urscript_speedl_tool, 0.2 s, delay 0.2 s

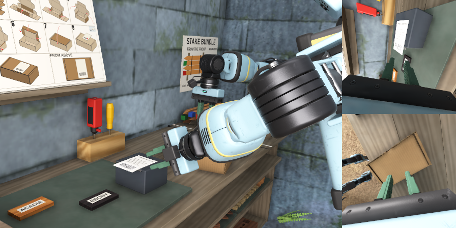R 142 299 1225, -6 99 -8, -78 1 63, 32. L -27 325 854, -69 49 53, 35 87 -34, 24. Base. Camera 466, 1 23 97, 100 -6 0

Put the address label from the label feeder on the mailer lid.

speedl(in_tool([-0.001, 0.000, 0.002, 0.00, 0.00, 0.00]), a=5) # right
rq_move(181) # right
speedl(in_tool([-0.020, 0.026, 0.050, 0.40, 0.34, 0.12]), a=5) # left
rq_move(198) # left
set_base([0.000, 0.000, 0.00])
